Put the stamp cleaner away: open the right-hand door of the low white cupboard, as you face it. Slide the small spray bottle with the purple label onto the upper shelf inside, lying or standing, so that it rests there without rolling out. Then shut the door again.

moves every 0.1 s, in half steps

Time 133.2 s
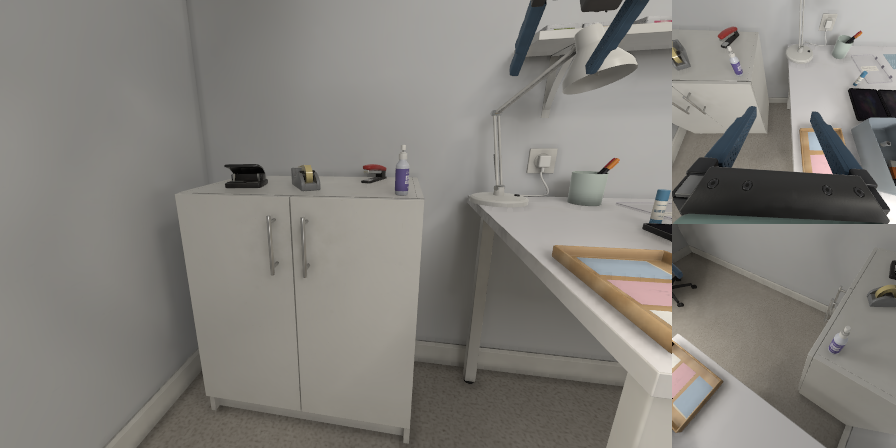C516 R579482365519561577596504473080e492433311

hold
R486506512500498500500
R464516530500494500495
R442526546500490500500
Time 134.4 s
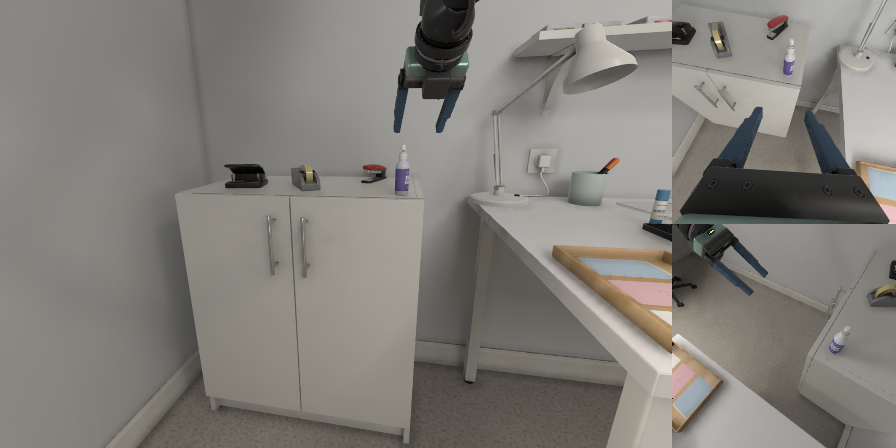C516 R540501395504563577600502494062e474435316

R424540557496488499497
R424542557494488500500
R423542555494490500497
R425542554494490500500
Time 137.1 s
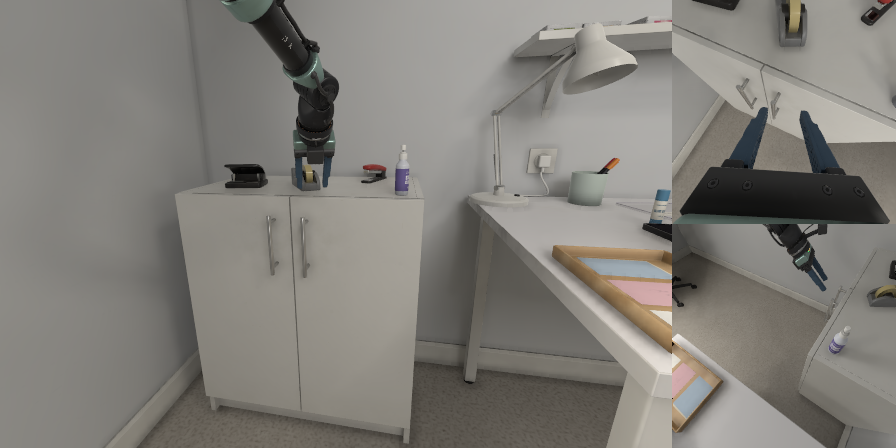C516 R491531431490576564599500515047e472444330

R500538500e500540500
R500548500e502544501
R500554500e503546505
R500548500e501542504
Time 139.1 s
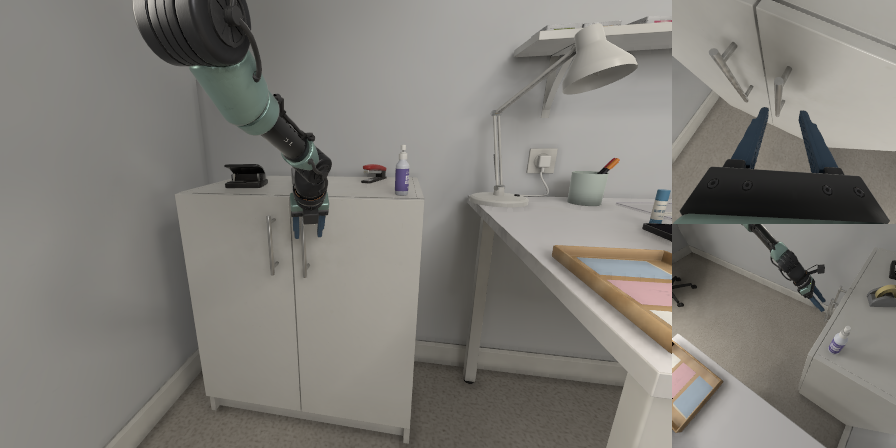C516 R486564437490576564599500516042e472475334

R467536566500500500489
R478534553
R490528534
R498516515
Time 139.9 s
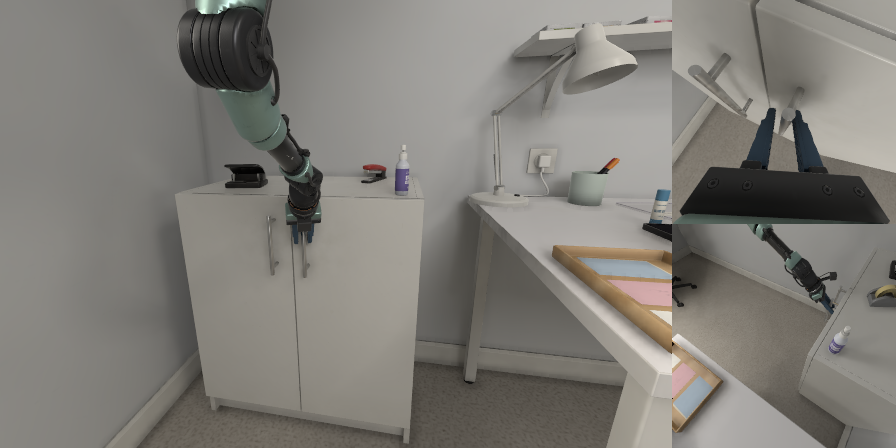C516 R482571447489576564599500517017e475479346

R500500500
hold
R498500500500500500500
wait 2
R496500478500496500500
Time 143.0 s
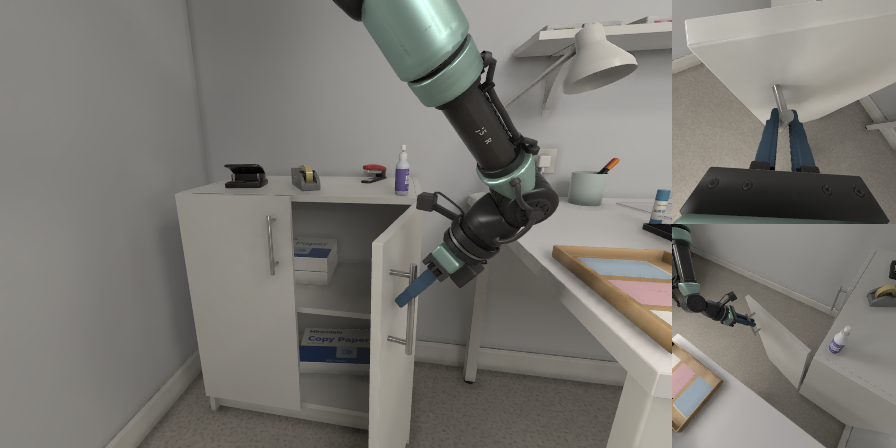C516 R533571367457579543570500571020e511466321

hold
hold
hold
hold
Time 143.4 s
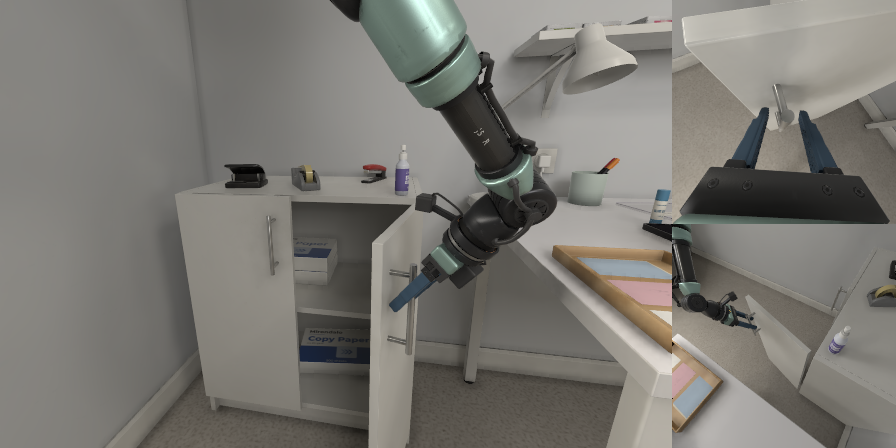C516 R533571367457579543571500571044e511466321

R505486495
R516464483500502500500
R525438475500504502500
R527414475501508504500
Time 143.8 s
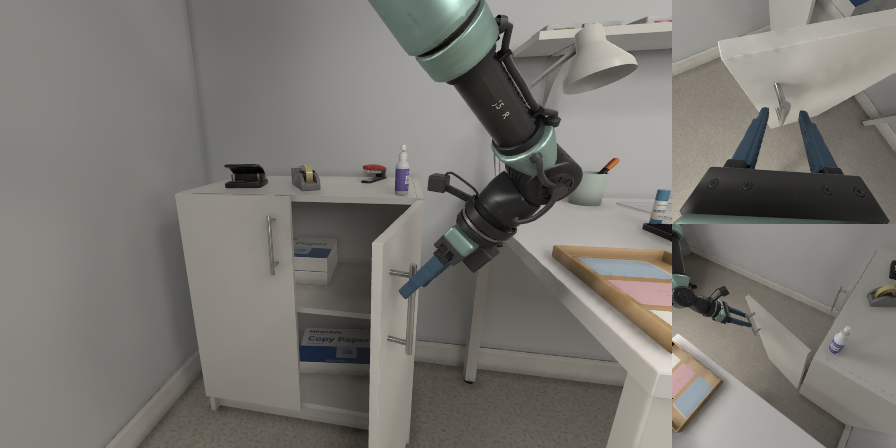C516 R537561364458579544572500569044e510463316

R518402481503512503500
R506398492505518503500e462456442
R489406507505524503500e442468453
R470420520505528505500e416488472
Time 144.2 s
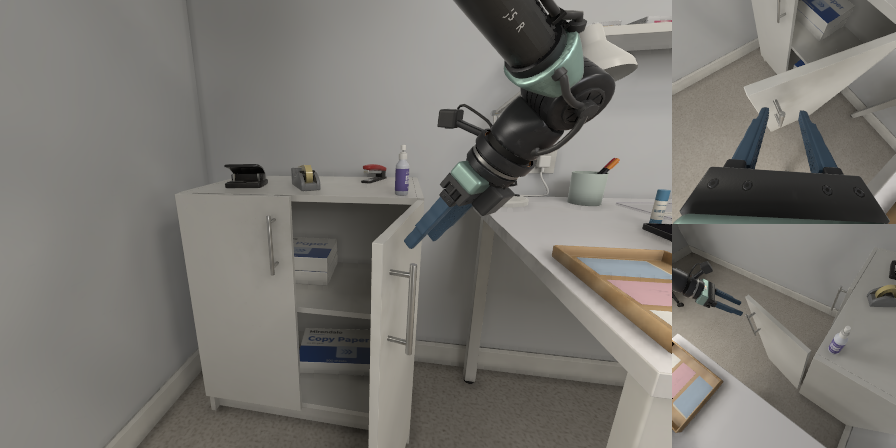C516 R537540363464577552582500558044e502454304

R453438533505532505500e393506492
R439454545503534503500e380510506
R432470557502536501500e383500509
R426480564504538501500e378498523
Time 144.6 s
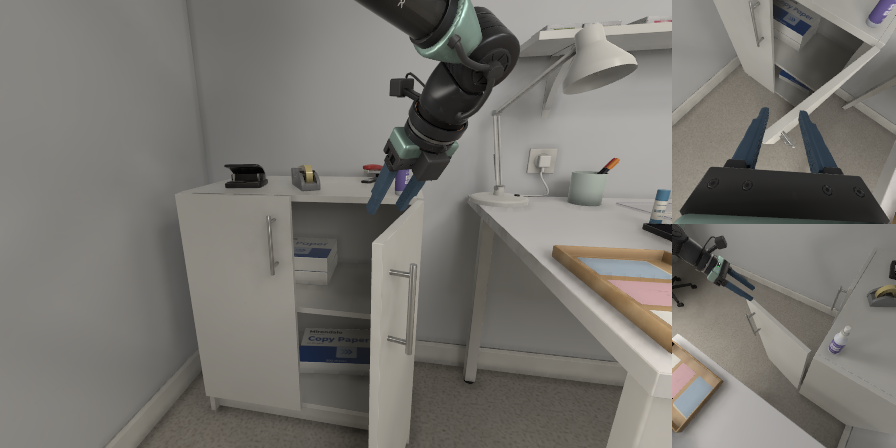C516 R525531372476576561593500537044e477455304

R427488568504538501500e378496538
R432492573504538501500e393488540
R443492575502536501500
R454490572502534501500
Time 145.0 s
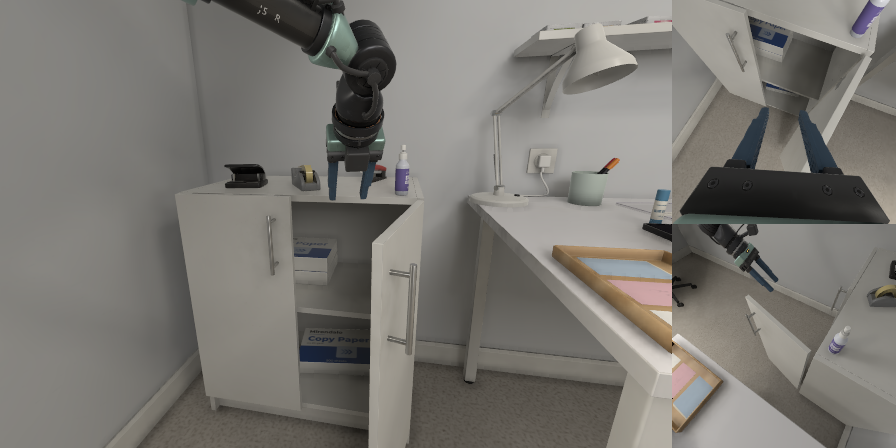C516 R509529390496574567600500506044e453452312

R471488571502532501518
R489484571502530501500
R510476572502528500500
R533470574502528500500
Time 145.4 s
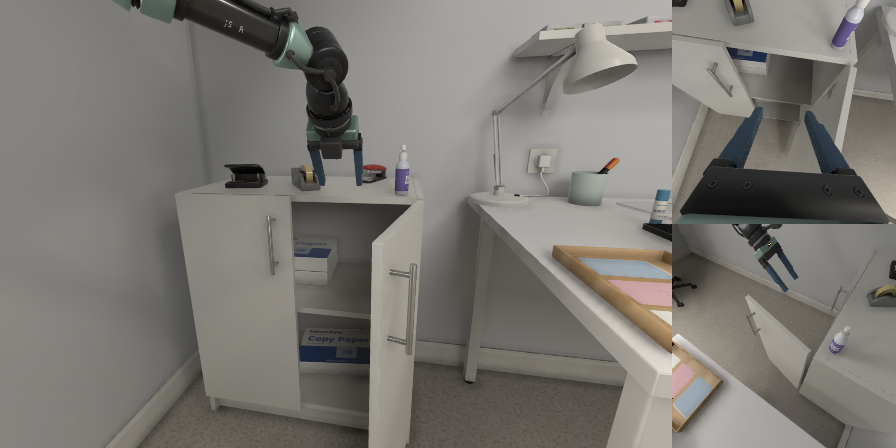C516 R508525403510573567599500485062e441452323

R552464575502526500500
R566460572500522500500
R576460569500518500500
R579462568500516500500
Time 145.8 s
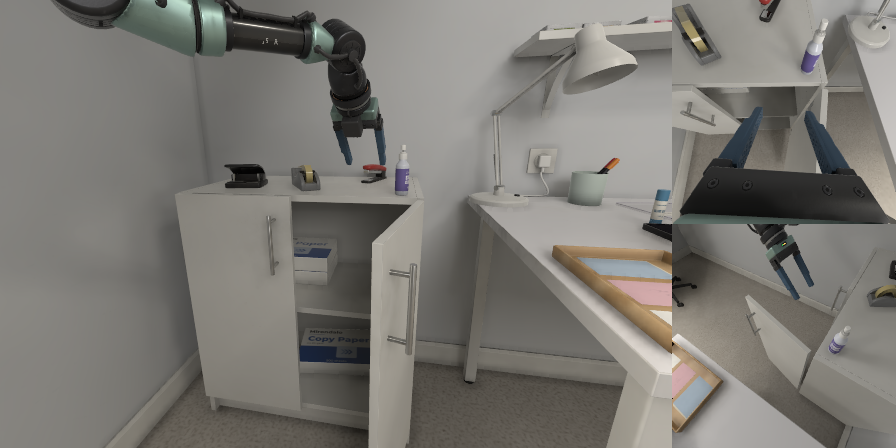C516 R524516422523573564594500467062e444463339

R579466568502514500500
R578470571502510500500
R568478571500508500500
R554488565
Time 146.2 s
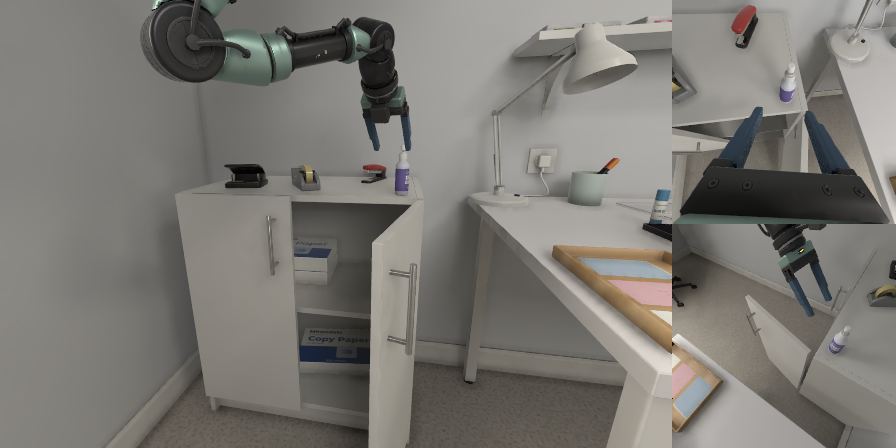C516 R538510435527573563592500460062e460476352

R535494547
R514498521
hold
hold
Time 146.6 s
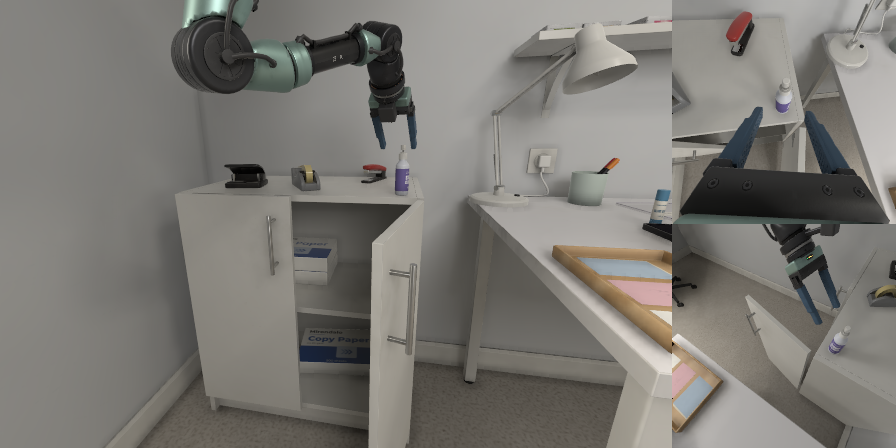C516 R543510441528573563592500460062e467479356

hold
R504518515
R510540532
R517556543
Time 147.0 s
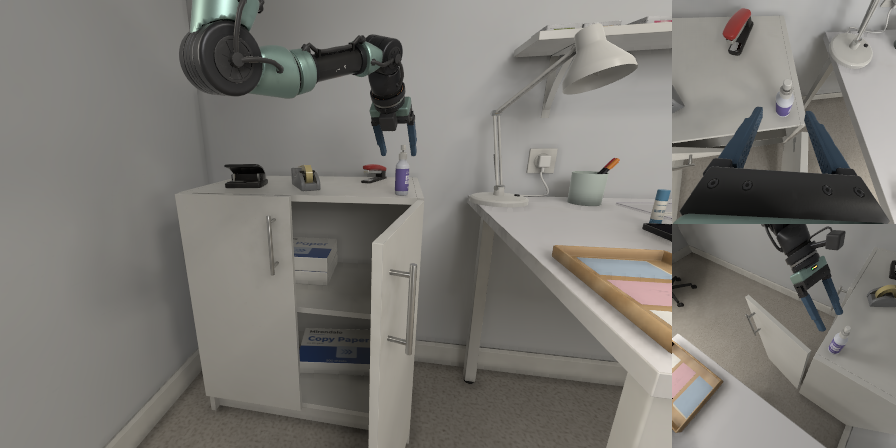C516 R544514445528573563592500460062e470479357

R521564550498500500492
R521562550
R518556547
R516544537
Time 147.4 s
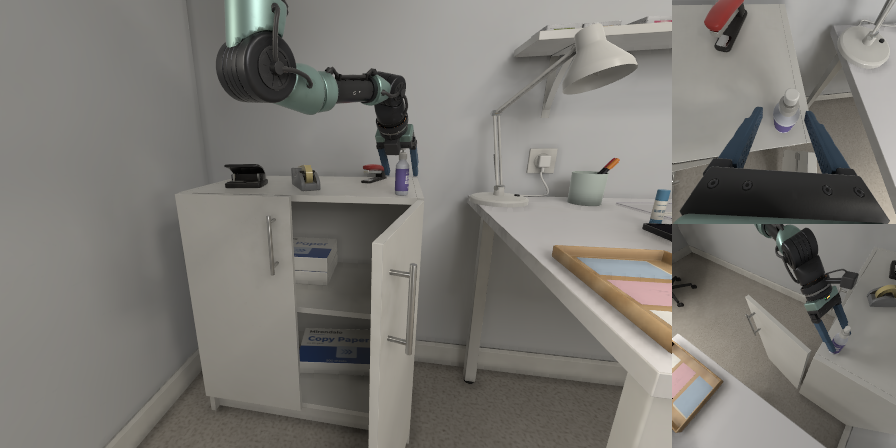C516 R548527456527574562592500460062e480481361

R511530526
R505514513
R500504502
hold
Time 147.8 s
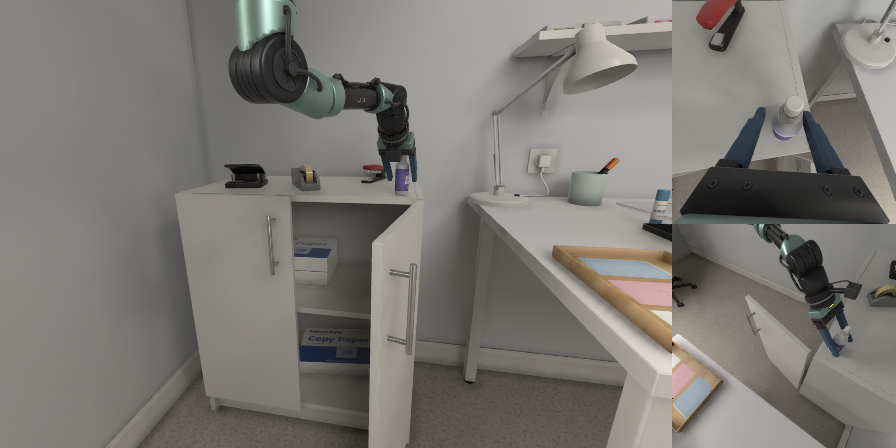C516 R550532459527574562592500460054e483481362

R500500500500500500460
R500500500500498500460
R500500500500498500460
hold
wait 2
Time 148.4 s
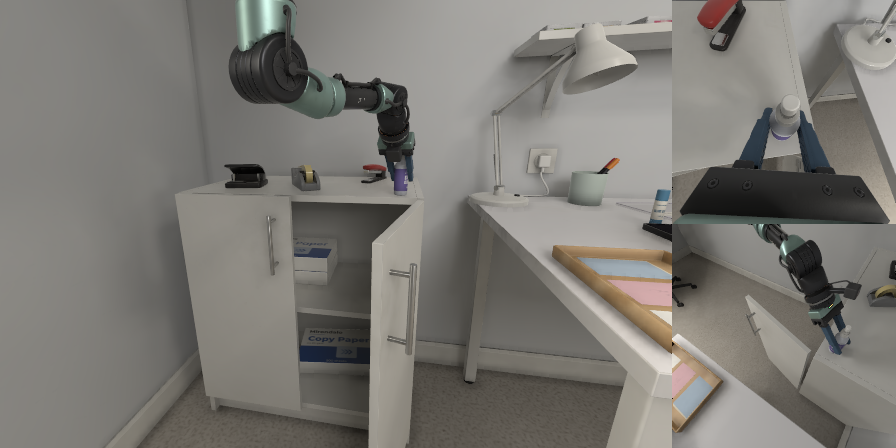C516 R550532459527573562592500461034e483481362

R500470498
R496440493
R483420482
R467416467500498500500
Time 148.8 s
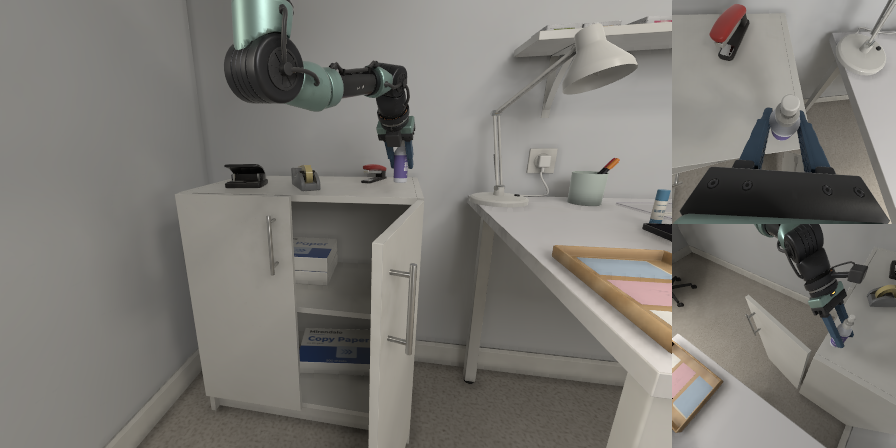C516 R548520457527573562592500461034e481481361

R444436452500492500500
R425466443500486502500
R414500446500484500500
R411530453500482500500
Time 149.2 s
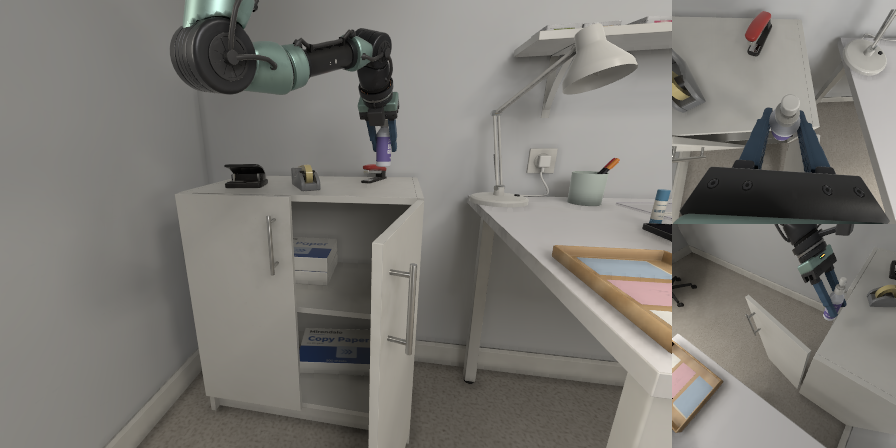C516 R533512446521573565595500469034e465478354

R415556466500482500500
R422572479500482500500
R431584489498484500500
R441592495498486500500
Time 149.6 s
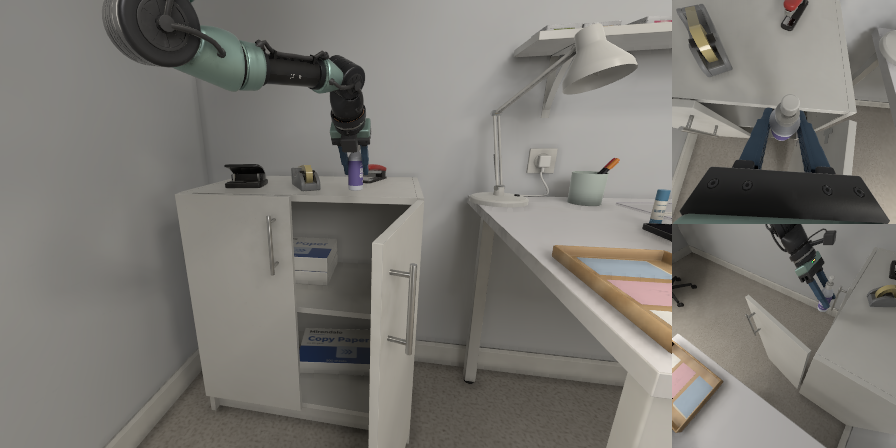C516 R518525441514573567598500480034e455472345

R450596498500488500500
R459598500500488500500
R468600504500492500500
R477598506500494500500
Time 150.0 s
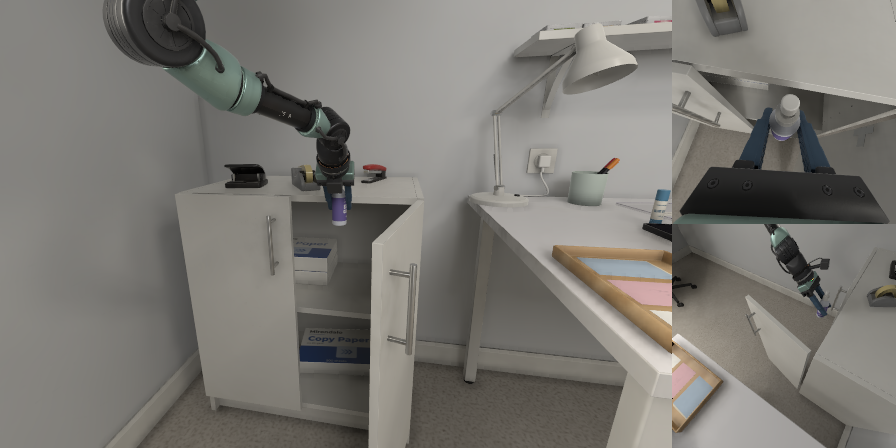C516 R507549441507573567599500489034e458473344

R485584506500496500500
R495564503
R498536500
hold
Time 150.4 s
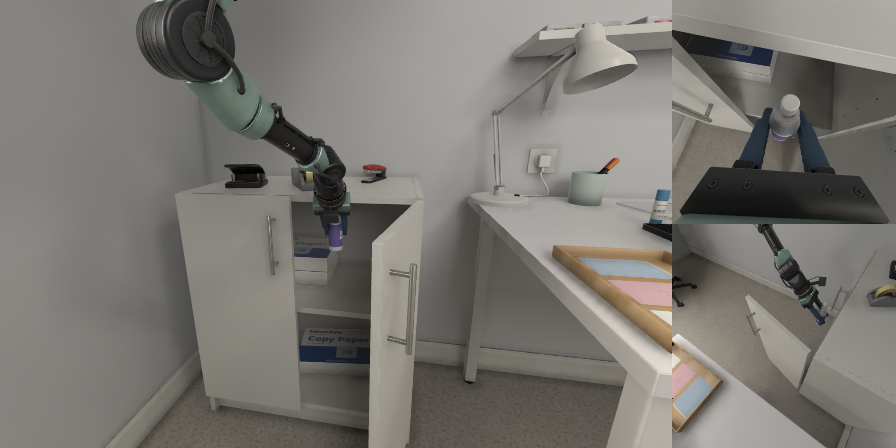C516 R505563442506573568600500491034e464476346

hold
hold
R498502500
R500510500e502510500
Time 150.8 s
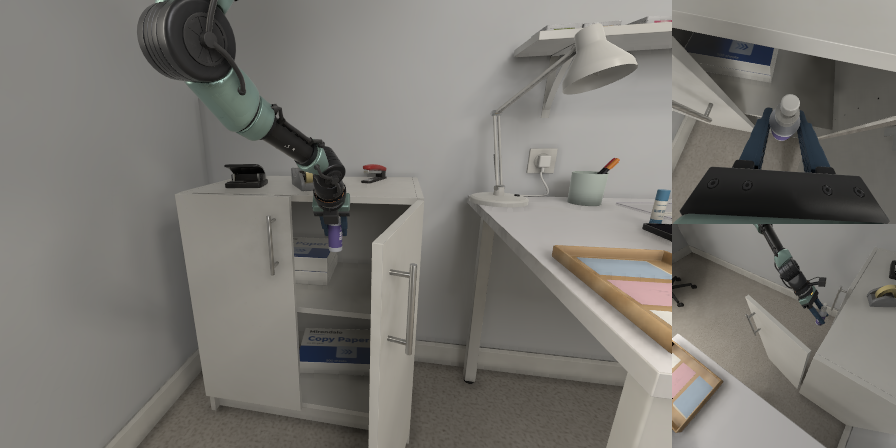C516 R505564442506573568600500491034e464476346

R500520500e502522500
R500530500e500534500
R500540500e500540502
R500550500e505544503
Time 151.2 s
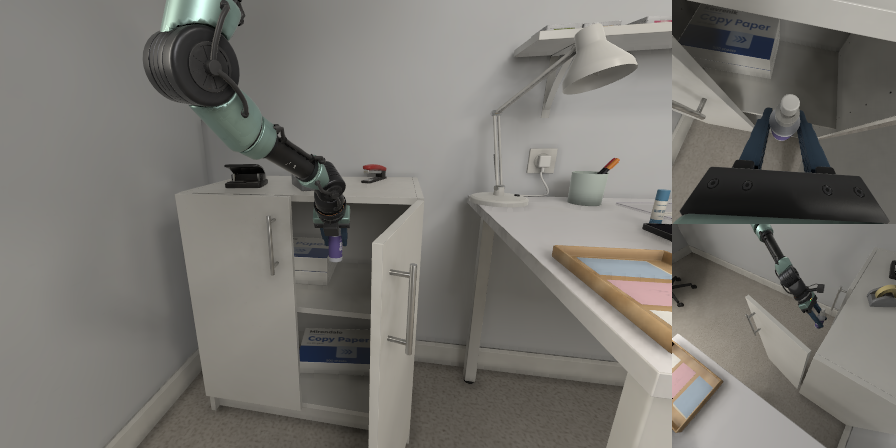C516 R505572442506573568600500491034e464483346

R500550500e507544502
R502544500e502542501
R502540500e500540502
R500536500e498540500
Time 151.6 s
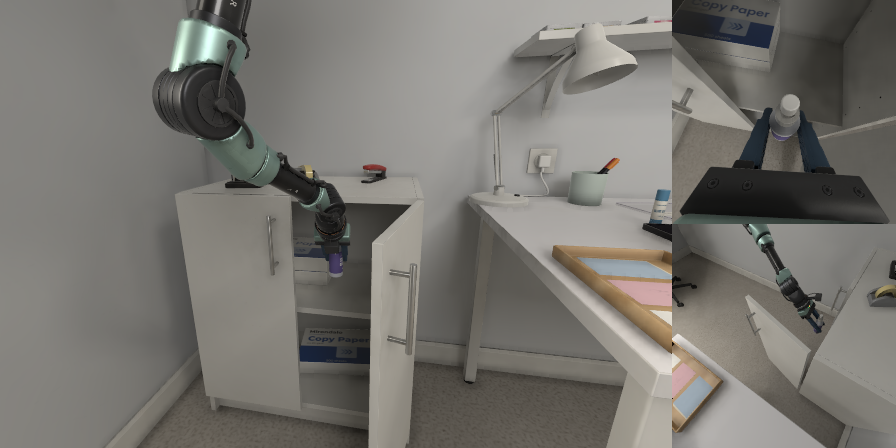C516 R505581442506573568600500491034e465492347

R500536500e498540500
R500540500e500540500
R500540500e500540500
R500538500e500540500
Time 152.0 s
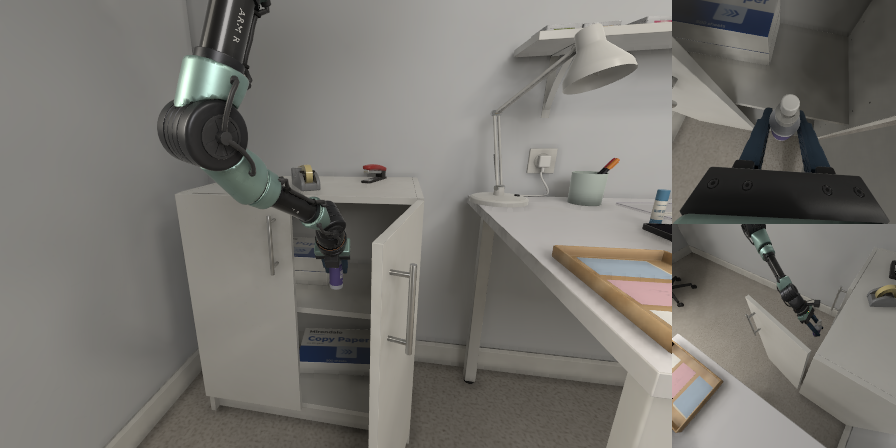C516 R505590442506573568600500491034e465501347

R500540500e500540500
R500540500e500540500
R500538500e500540500
R500536500e500540500
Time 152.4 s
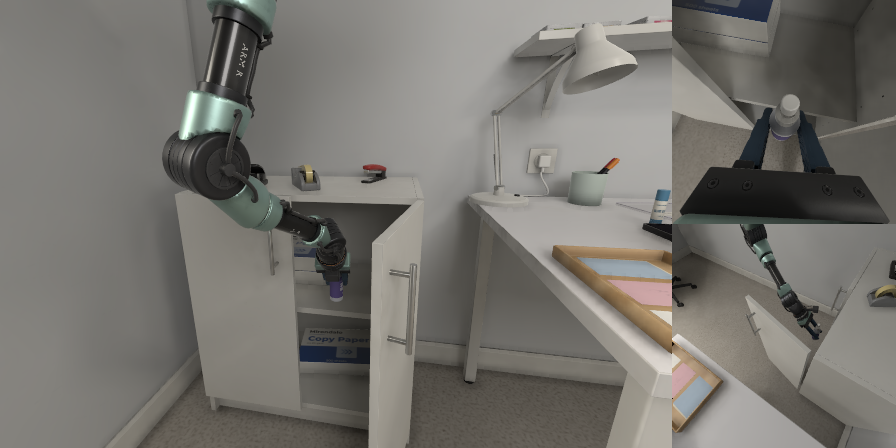C516 R505599442506573568600500491034e465510347

R500538500e500540500
R500540500e500540500
R500540500e500540500
R500536500e498540500
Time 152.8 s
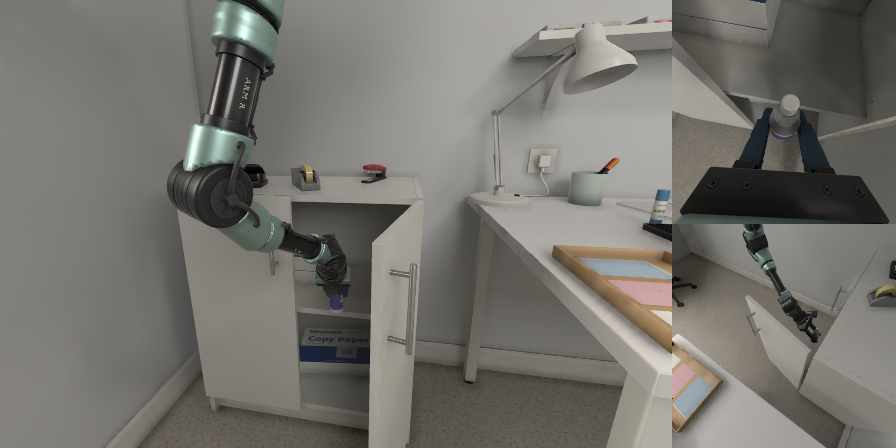C516 R505608442506573568600500491034e465519347

R500530500e493538498
R500520500e493530498
hold
hold
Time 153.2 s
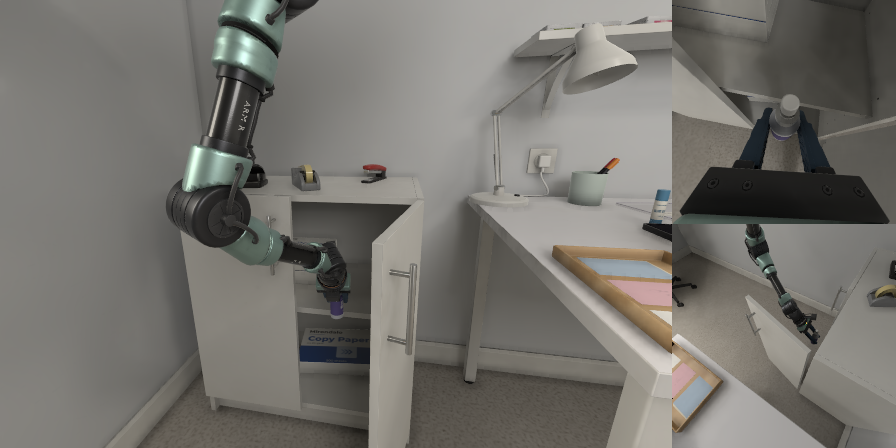C516 R505612442506573568600500491034e464525346

hold
hold
R504506532500494500500
R511508565500488500500
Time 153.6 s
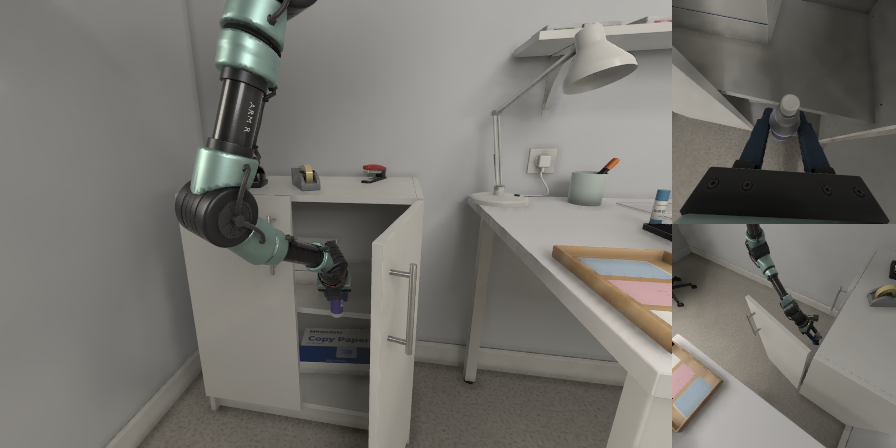C516 R505613447504573568600500494034e466526348

R518510588500484500500
R519510598500484500500
R519510598500488500500
R517510591500494500500
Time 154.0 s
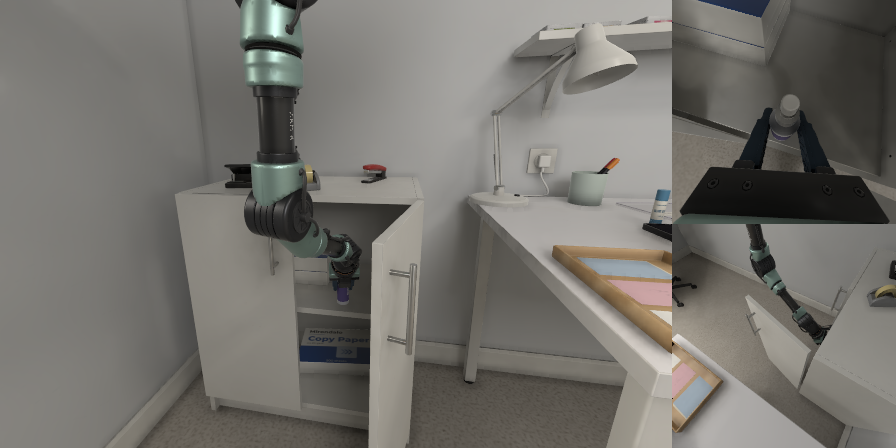C516 R510615467497574568600500504034e484530362

R512514569
R508518546500498502500
R504520524
R502518508500500500500
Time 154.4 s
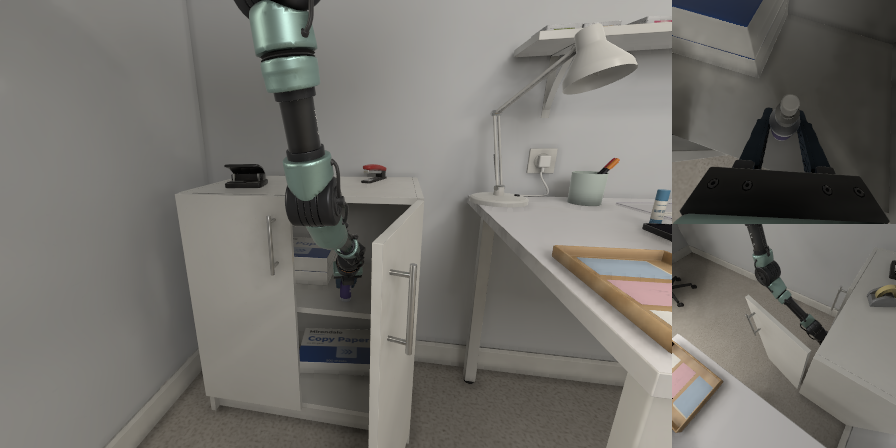C516 R511619476496573568600500505034e496528374

R500510500
R500506498
hold
hold
R498506499500500500526
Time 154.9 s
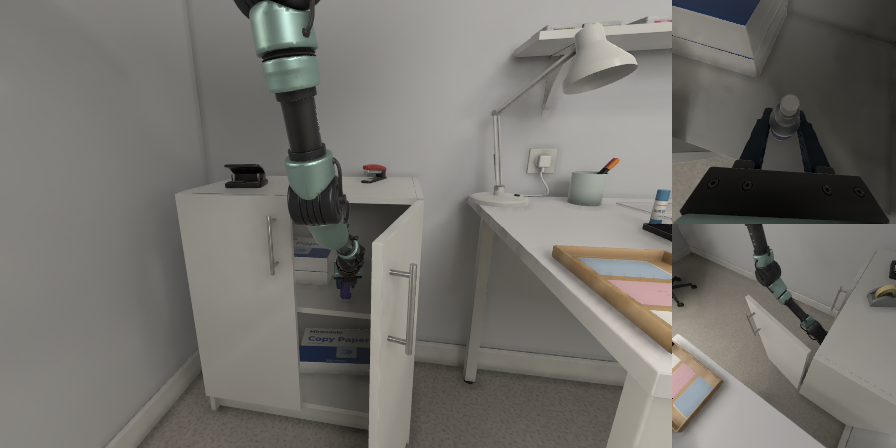C516 R512619477497573568600500505034e497528375

hold
hold
hold
R499498496
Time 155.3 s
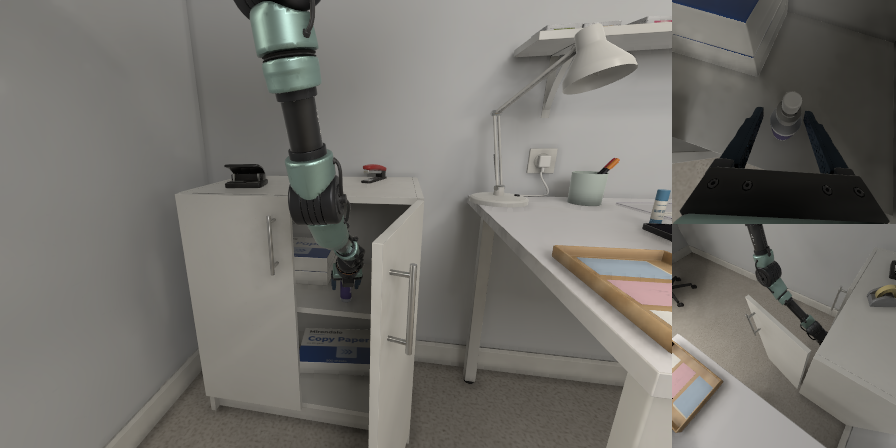C516 R511620476497573568600500505060e497528375

R500488485
R501478473
R499472455
R494470437
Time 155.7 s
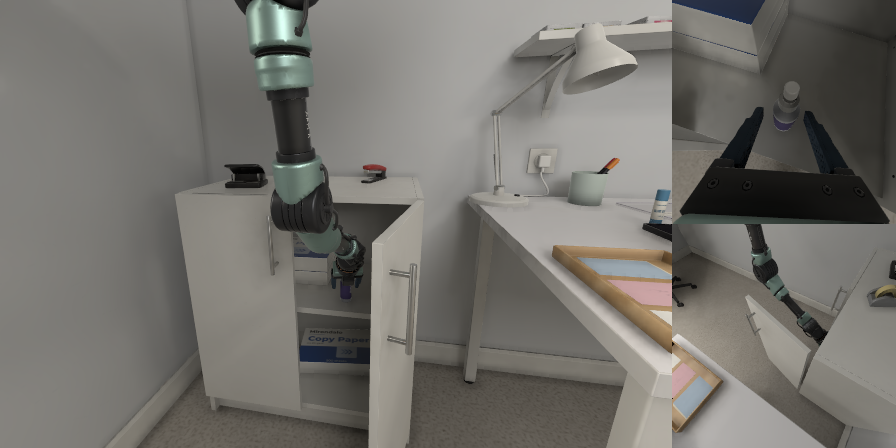C516 R511616470496573568600500505060e490530367

R485474419
R476480407500498500488
R468486401
R463492398500498500500
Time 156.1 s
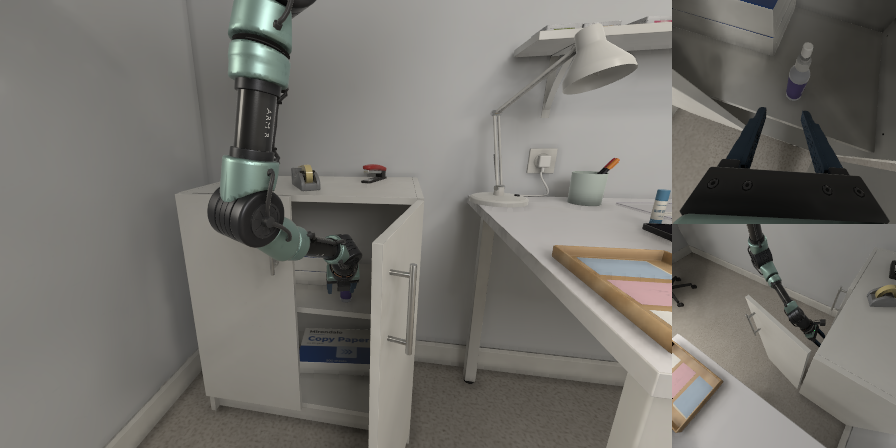C516 R506611451496573568600500506047e471528353

R461494396498496500500
R462494398498496500500
R462494398500496500500
R463494398500494500500
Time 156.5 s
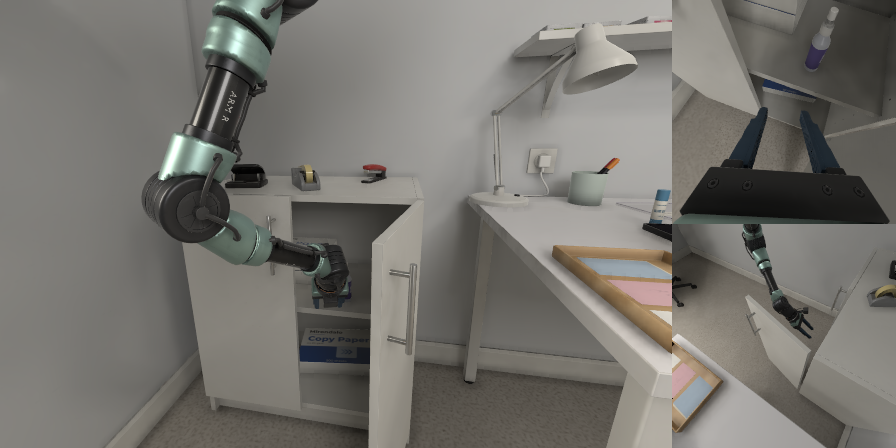C516 R498609428494574567600500509048e458521339

R465492397500494500500
R469490396500494500500
R473490395500494500500
R478488396500492500500
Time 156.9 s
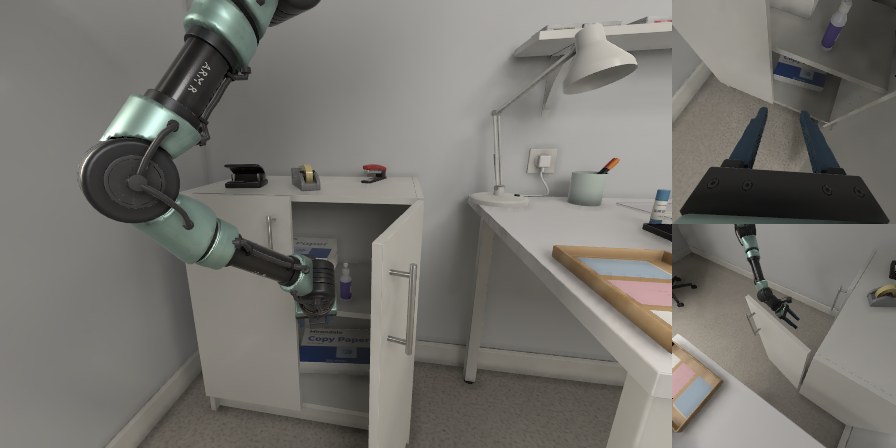C516 R491607405491574567599500513048e452511326

R483484395498490500500
R491482393498488500500
R498480395500488500500
R507476397500486500500
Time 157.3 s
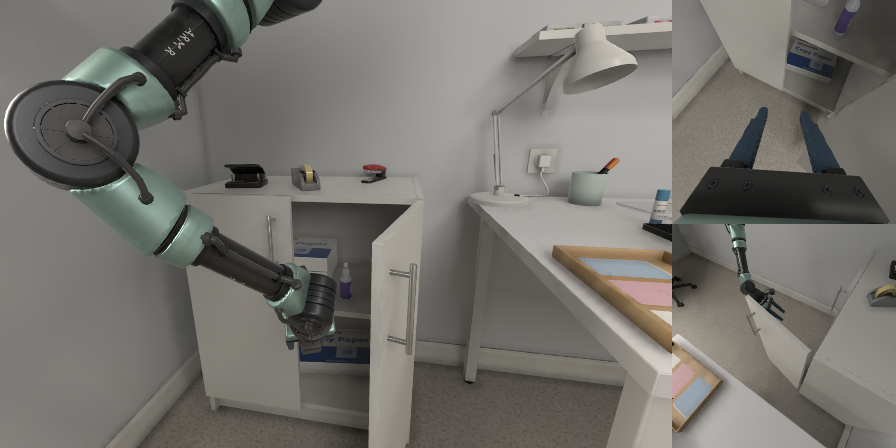C516 R489603381486574566598500522048e451502315

R517472399500484500500
R529468402500482500500e510488481
R543466409498482500500e505510505
R558464421498480500500e516526514
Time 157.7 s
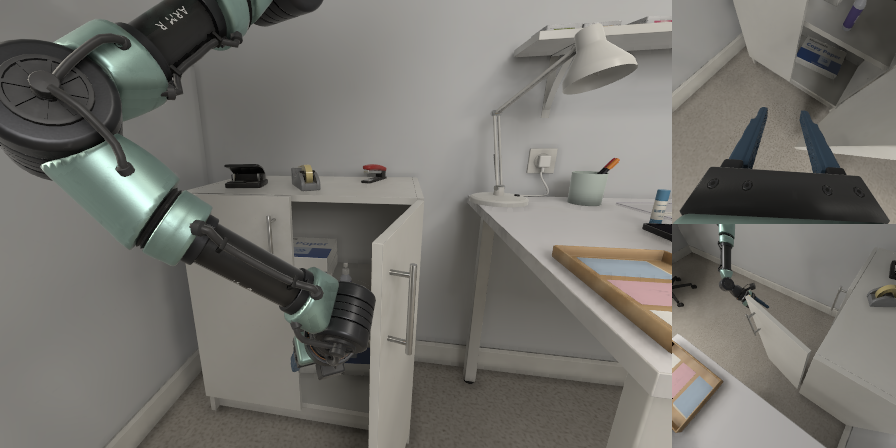C516 R495595360477574563594500534048e453499310

R569462433498478499500e536538511
R579462447496478499500e559532495
R588460465496478501500
R592456481498478500500
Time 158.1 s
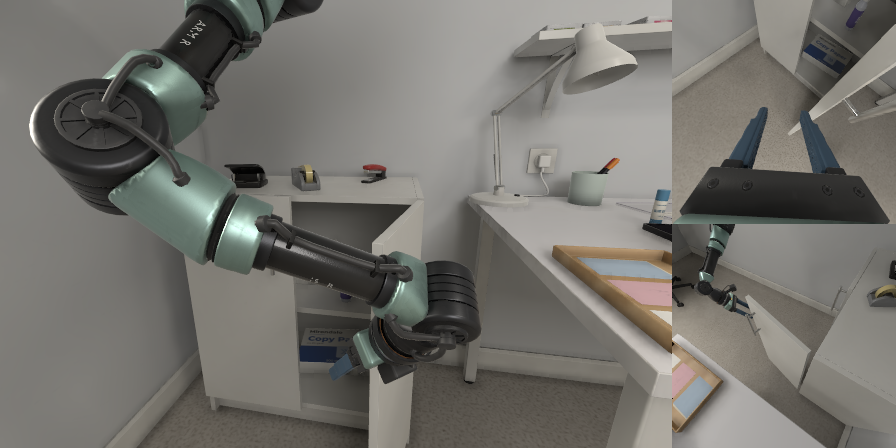C516 R510588348469576558588500548048e465505309

R591454501498478499500
R587452519498478499500e598500479
R579454542500478498500e600498487
R565464562500478498488e592504503
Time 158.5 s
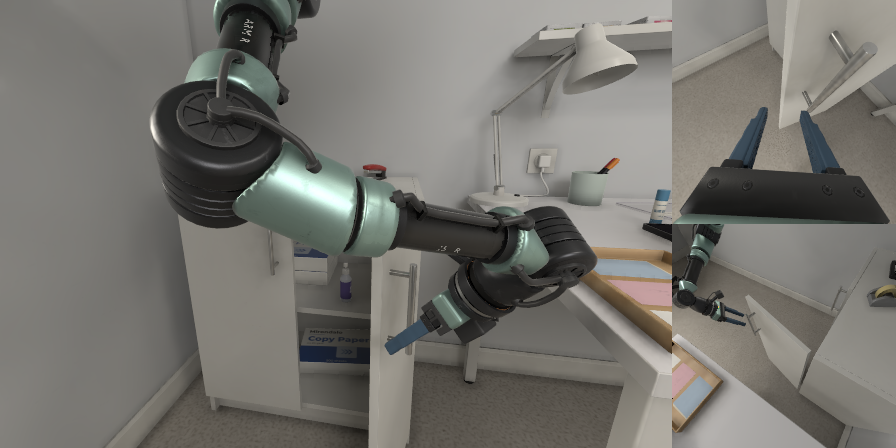C516 R531576351459576550577500564048e487506305

R533496574500482498500
R500528574500488500500
R483540556
R481538532
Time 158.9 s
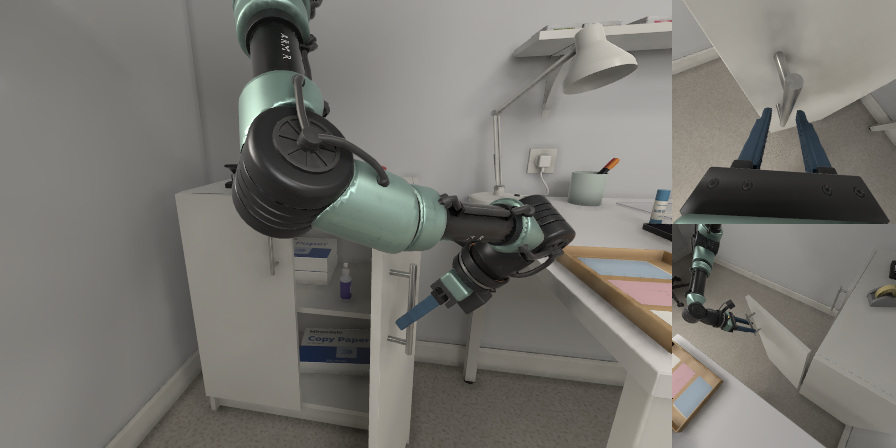C516 R534579366454576545570501571036e496510310

R489522513
hold
hold
R500500498500500500464
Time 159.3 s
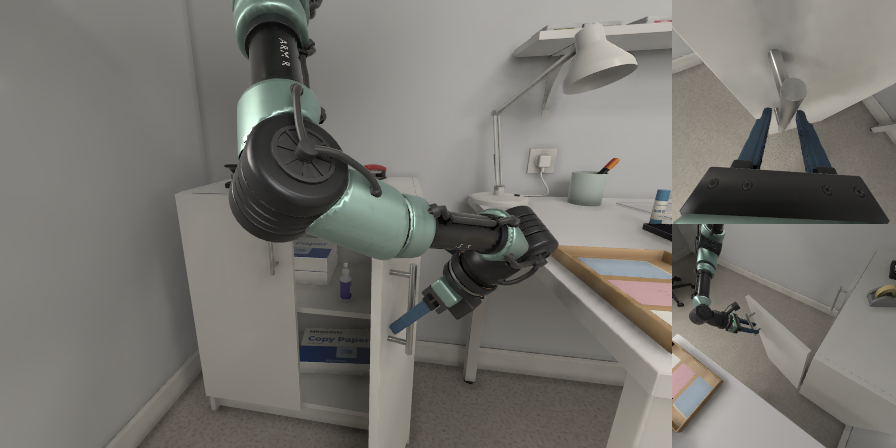C516 R533582368454576545570500571036e495511311

hold
hold
hold
hold
hold
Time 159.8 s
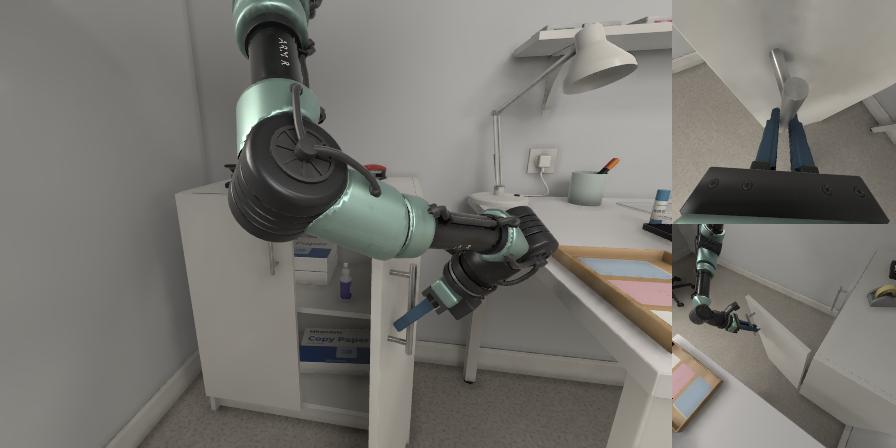C516 R532582368454576545570500571012e495511311

R472502511500504500500
R442502525500510500500
R421502539500516500500
R412502550500518500500e419488492
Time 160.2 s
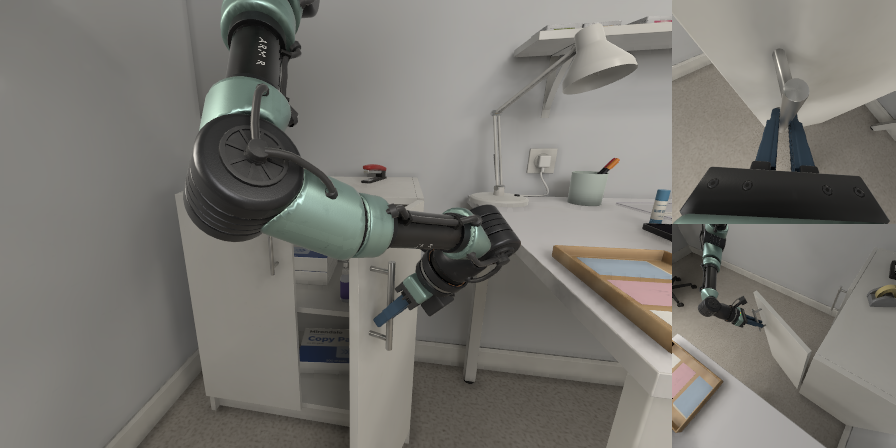C516 R522582372458577549576500565012e484511310

R410502560500518500500e426484494
R415502569500518500500e432484501
R420500576502518501500e442488507
R426500583502518501500
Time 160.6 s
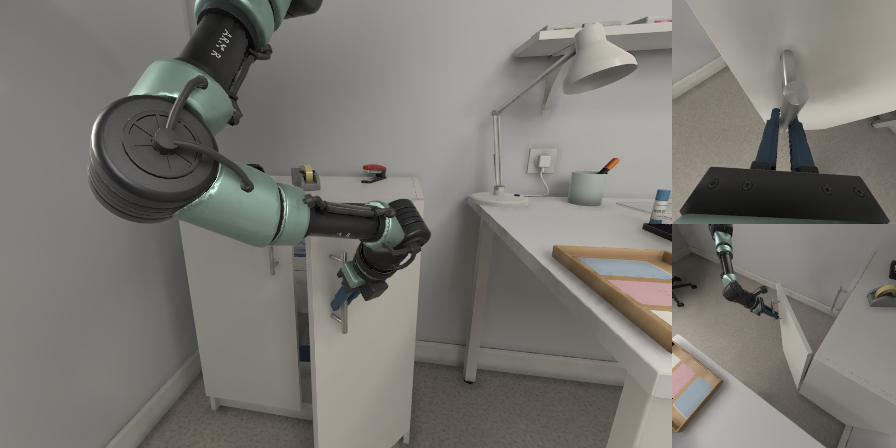C516 R506582384465577553584500555012e468507310

R432500590502518501500
R439500592502518500500
R448500596500518500500
R456502600500518500500
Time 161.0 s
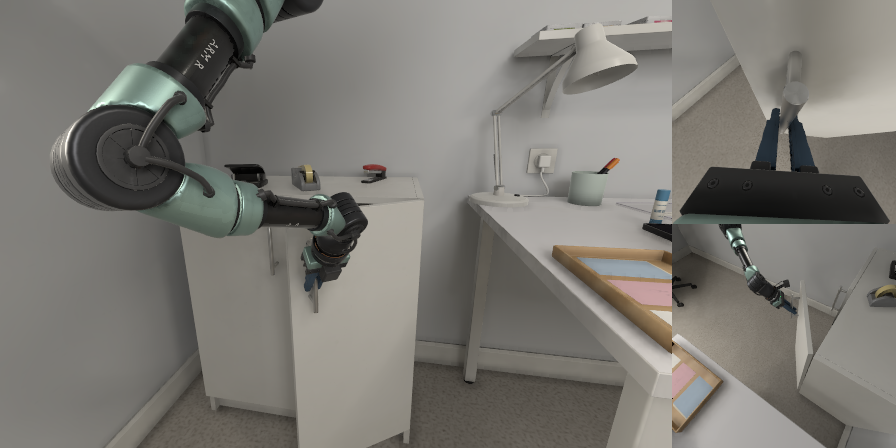C516 R490582406474577559592500540012e459508315

R465500604502518500500
R473500604502518500500
R482500606502520500500
R488500606500520500500
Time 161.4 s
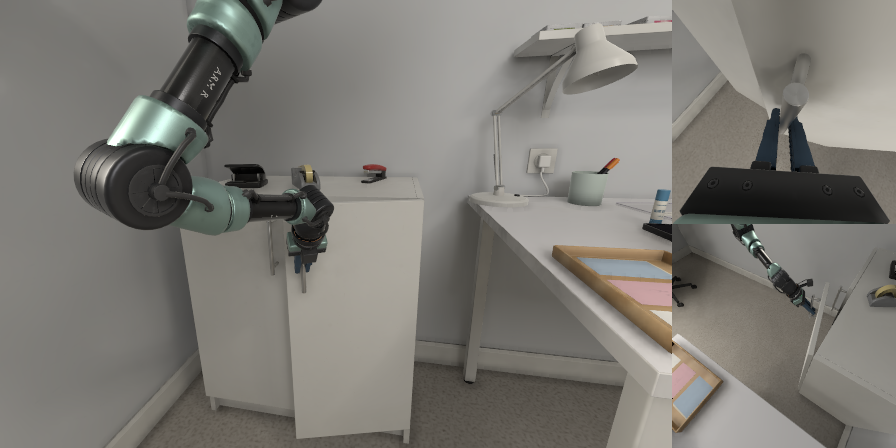C516 R483582426482577562596500528012e455514327

R497500592500514500500
R500500574502510500500
R503500551502508500500
R504500532500504500500
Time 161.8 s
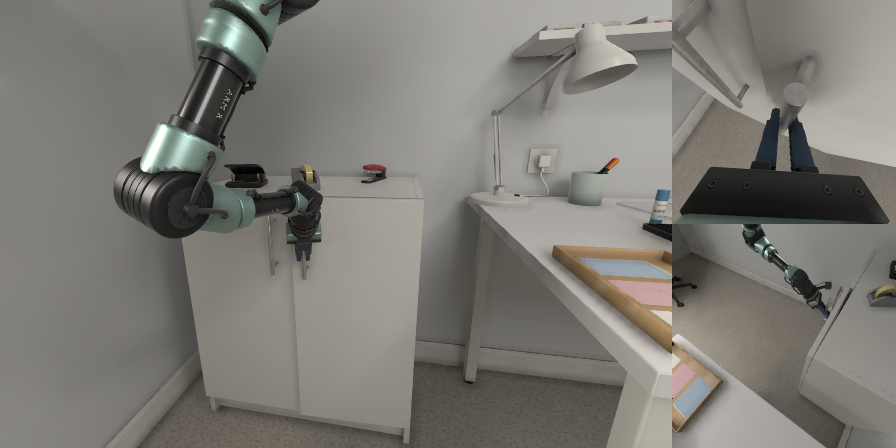C516 R482582446490577564599500515012e455519339

R503500514
hold
hold
R502500500500500500532
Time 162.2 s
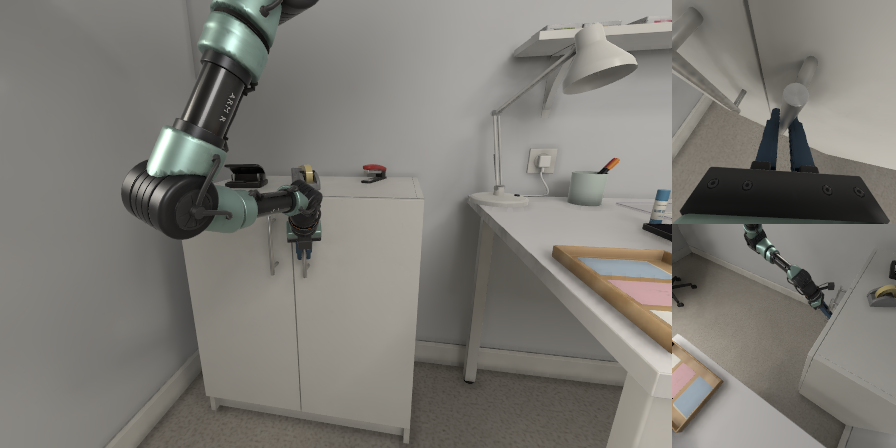C516 R482582447490577563599500515012e456520340

hold
hold
hold
hold
hold
